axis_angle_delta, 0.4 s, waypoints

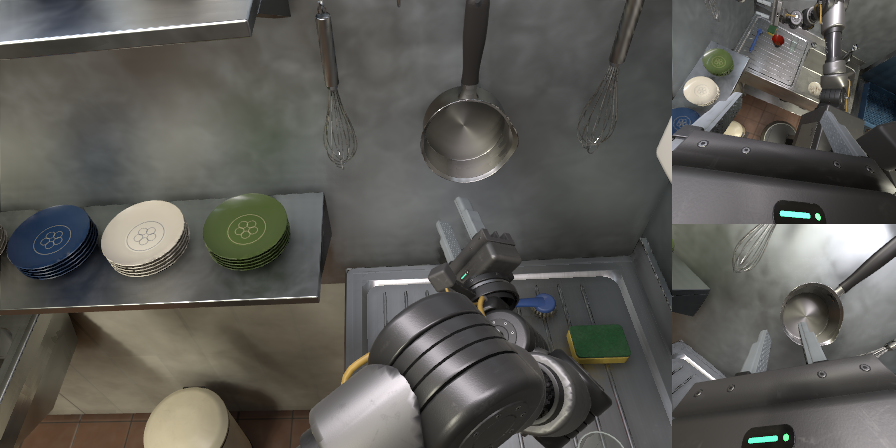R 585 -615 1280, 98 19 0, 10 -50 86, 40. L 312 -23 1660, 7 -68 -73, -98 -18 7, 110. Camera 81 -525 1873, 64 10 -76, 2 -99 -11

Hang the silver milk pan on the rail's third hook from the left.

done
